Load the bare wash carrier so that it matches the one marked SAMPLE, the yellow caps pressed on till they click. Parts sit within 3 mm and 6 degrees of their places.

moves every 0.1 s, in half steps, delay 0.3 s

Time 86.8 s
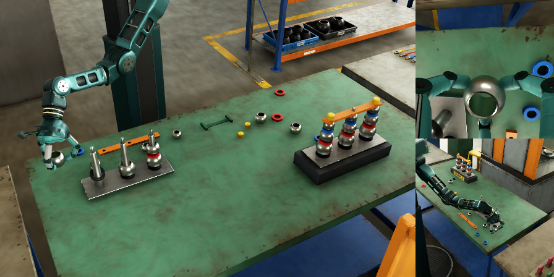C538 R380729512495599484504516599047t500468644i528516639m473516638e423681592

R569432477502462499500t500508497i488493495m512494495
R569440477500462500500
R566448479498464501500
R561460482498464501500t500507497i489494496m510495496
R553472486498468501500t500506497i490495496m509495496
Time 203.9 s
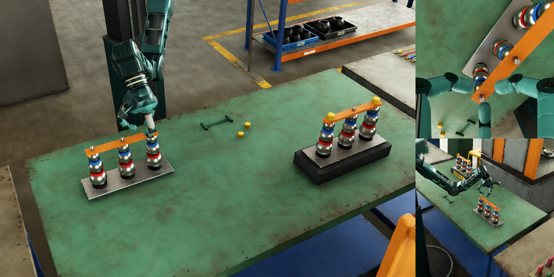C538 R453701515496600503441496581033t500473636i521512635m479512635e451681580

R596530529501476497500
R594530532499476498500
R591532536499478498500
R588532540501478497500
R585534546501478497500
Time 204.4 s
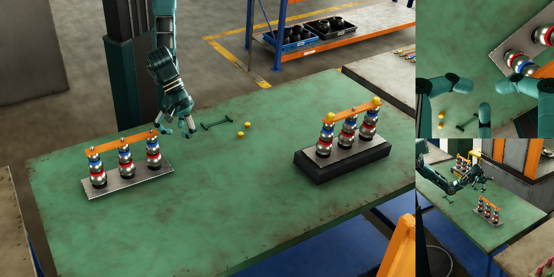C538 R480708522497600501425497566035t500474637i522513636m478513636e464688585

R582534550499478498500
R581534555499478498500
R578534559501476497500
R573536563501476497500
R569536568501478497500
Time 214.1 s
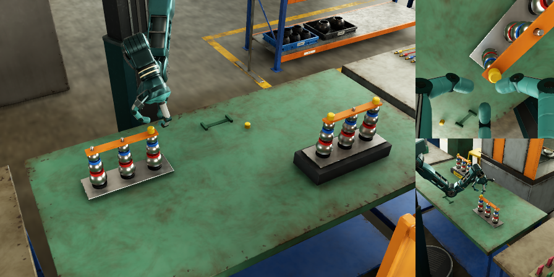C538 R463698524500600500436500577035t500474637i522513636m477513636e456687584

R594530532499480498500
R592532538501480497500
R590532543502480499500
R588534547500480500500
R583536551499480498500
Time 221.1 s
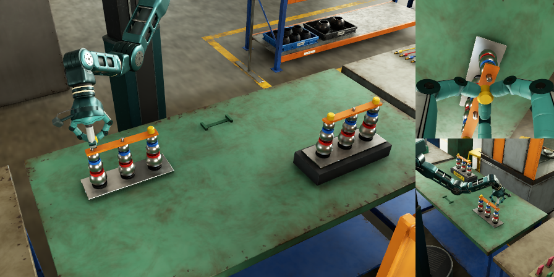C538 R414701501501600500476500597016t500485635i515508635m485509635e434668575

R500500500i490492491m510492492
R500510500502500504500i490492492m510492493
R499522498501500506500i490492492m510492493
R502522499i490492491m510492492
R502516499i490492491m510492492
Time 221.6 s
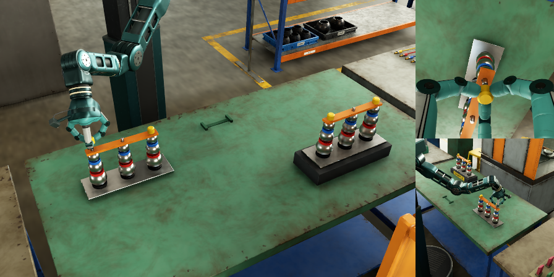C538 R413702501500600500477500597016t500485635i515508635m485509635e433668575

R500514500i490492491m510492492
R500514500i490492492m510492493
R500514500i490492492m510492493
R500514500i490492492m510492493
R501516502i490492492m510492493
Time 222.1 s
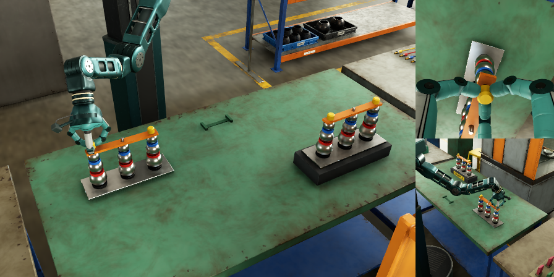C538 R413707501498600500477499597016t500485635i515508635m485509635e434670576

R501520502t500505498i490492492m510492493
Ri490492492m509492493
Ri490492492m509492493
Ri490492493m509492494
Ri490492493m509492494
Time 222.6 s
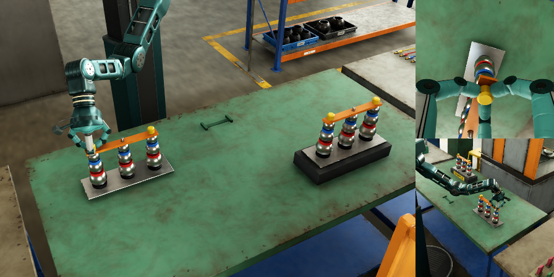C538 R413709501497600499477500597016t500484635i515509634m485509635e434671576

Ri490492493m509492494
R500512500i490491493m509492494
R500508500i490491493m509492494
R500500500i490491493m509492494
R501492502i490491493m509492494
R501492502t500505497i490491493m509492494
Ri490491492m509492493
Ri490491492m509491493
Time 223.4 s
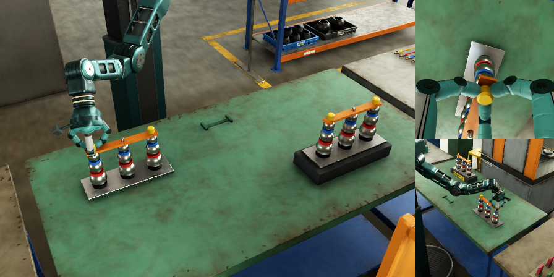C538 R413709501498600500477499597016t500484635i515508634m485509634e434671576

Ri490491492m509491493
Rt500504498i492493494m507493495
R500498500t500501499i497497498m503498498
R500500500t500499500i501500500m499500500
Rt500499500
Rt500498500i502501500m499501500
Rt500498499i502501499m498501499
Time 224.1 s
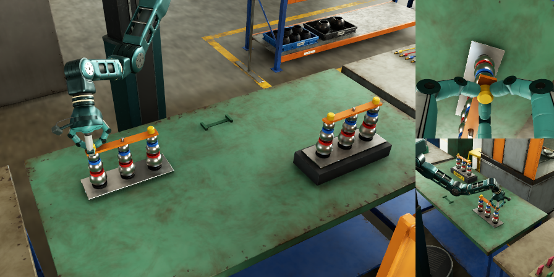C538 R413708501498600500477499597017t500484636i515509636m485509635e434670576

R501502502t500493500i505503500m495503500
Rm494504500
Rt500495501m496502501
R500496500
R500476500t500493501i506503501m495503501
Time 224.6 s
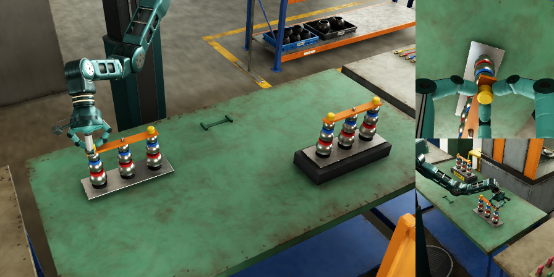C538 R413708501498600500477499597027t500478636i519511636m481511635e434671576

R503452501t500490504i511506506m491505506
R513434507t500487510i514508513m489506512
R526424516t500486514i514508514m489506513
R539416527m491505510
R545418535502500499500
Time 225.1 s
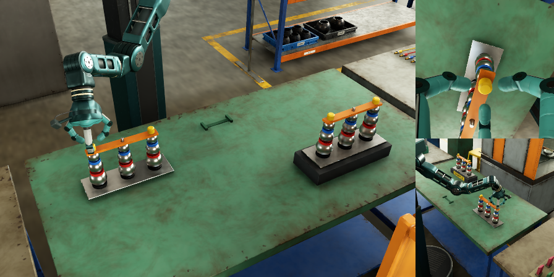C538 R414701501498600500477499597048t500468639i528516640m472516640e434669575

R541438535
R531462529
R516484519t500498500
hold
hold
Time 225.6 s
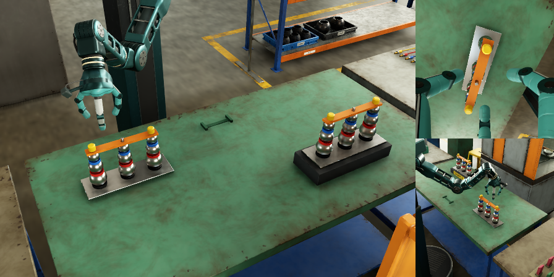C538 R424682509498600499477500597074t500456652i540523652m461523652e437668573

hold
hold
hold
hold
hold
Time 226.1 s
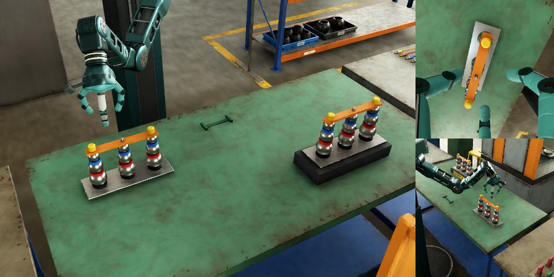C538 R425681511498600500477499597075t500454652i540523652m461523652e438668573

hold
hold
hold
hold
hold
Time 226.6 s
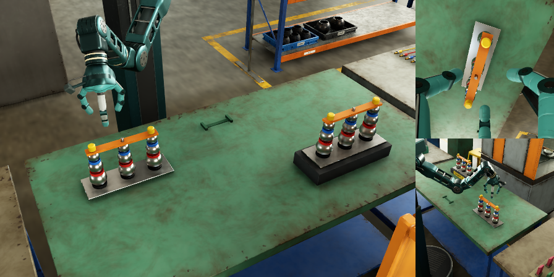C538 R425681511498600500477499597075t500454652i540523652m461523652e438668573

done
